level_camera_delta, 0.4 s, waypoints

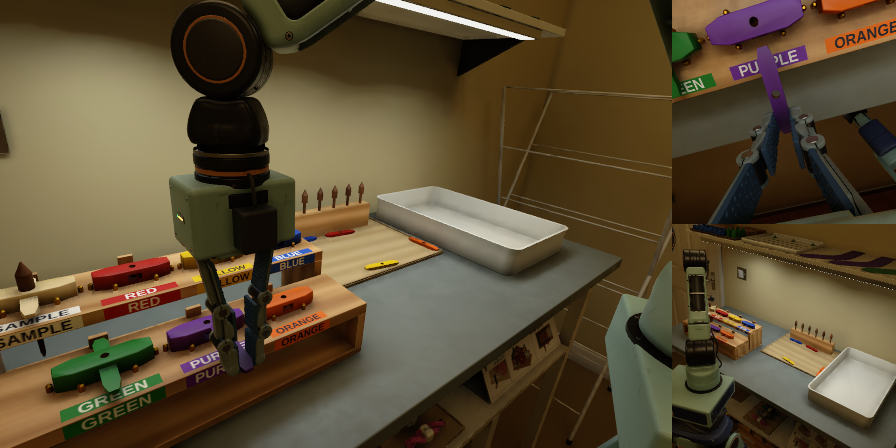R -79 266 316, 3 100 -2, 79 -1 62, 15. Base. Camera 409, 3 36 93, 100 -7 0

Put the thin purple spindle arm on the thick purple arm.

R499516498500500501485
